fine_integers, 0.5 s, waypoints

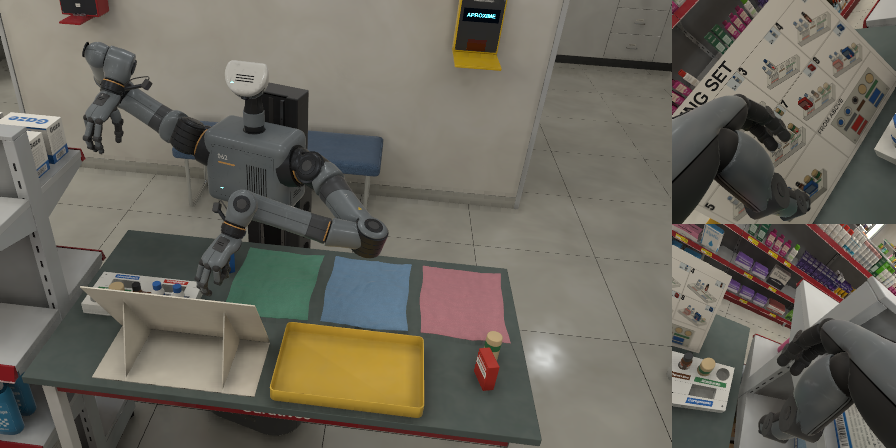R 372 -278 444, 1 -1 -100, 100 -8 1, 58, tips 17 10 124, 27 84 124, 6 84 124, -13 40 67. L 501 125 189, -1 -1 -100, -99 16 1, 60, tips 17 -8 124, 27 -85 124, 6 -85 125, -13 -40 66. Base. Camera 1549 848 1200, -78 -29 -55, -38 92 4
37187,-27768,44372,23033,21200,56,5762,1657,953,12379,2691,8361,12439,560,8368,12421,-1311,4033,6672,50135,12489,18890,20227,-23880,24,6017,1710,-819,12364,2702,-8476,12449,560,-8497,12466,-1311,-4018,6624,0,0,0

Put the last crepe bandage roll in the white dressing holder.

37173,-27763,44381,23026,21187,44,5790,1670,961,12382,2661,8381,12438,560,8385,12424,-1313,4032,6682,47651,31685,18779,23982,-20195,-25,6059,1705,-870,12368,2662,-8497,12448,560,-8563,12460,-1327,-3978,6625,2,0,4
